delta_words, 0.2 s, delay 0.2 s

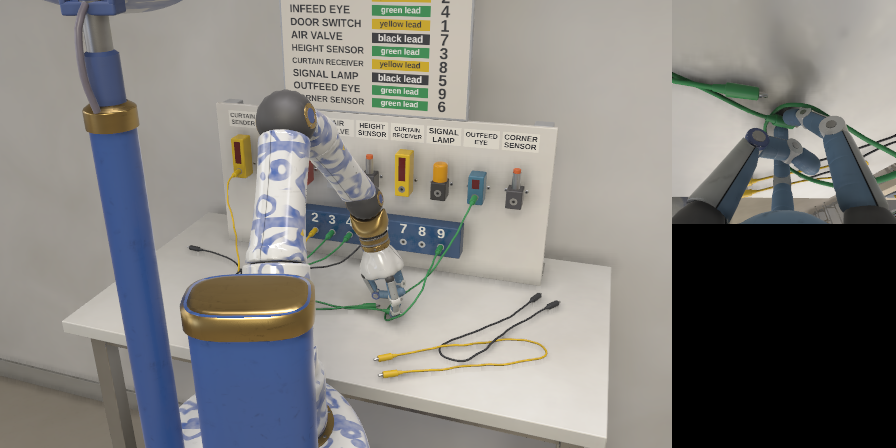R 102 766 1249, 23 97 -6, 95 -24 -22, 17, tips 0 28 101, 11 2 144, -11 2 145. Base. Camera 781, -1 41 91, 100 2 0

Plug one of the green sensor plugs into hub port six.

R left 10 up 12 near 13 cw 4 close 15t500500500i484499492m515498492 B500500500
